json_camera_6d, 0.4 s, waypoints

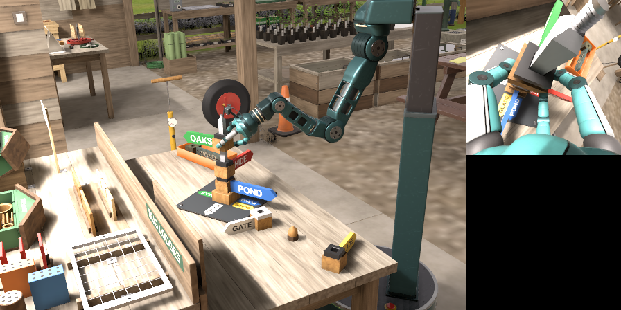R -15 -58 1847, -58 47 67, 58 -35 74, 48, tips 0 -59 155, 16 9 156, -17 10 156. Base. Camera 892, -5 -93 -38
{"arm": {"position": [-0.015, -0.058, 1.847], "rotation": [-0.578, -0.813, 0.069, 0.576, -0.346, 0.740], "gripper": 0.048, "thumb": [0.000, -0.059, 0.155], "index": [0.016, 0.009, 0.156], "middle": [-0.017, 0.010, 0.156]}, "base": [0.000, 0.000, 0.000]}

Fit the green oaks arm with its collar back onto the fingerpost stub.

{"arm": {"position": [-0.015, -0.014, 1.867], "rotation": [-0.581, -0.811, 0.067, 0.574, -0.349, 0.741], "gripper": 0.033, "thumb": [0.000, -0.026, 0.151], "index": [0.004, 0.002, 0.150], "middle": [-0.009, 0.005, 0.153]}, "base": [0.000, 0.000, -0.001]}
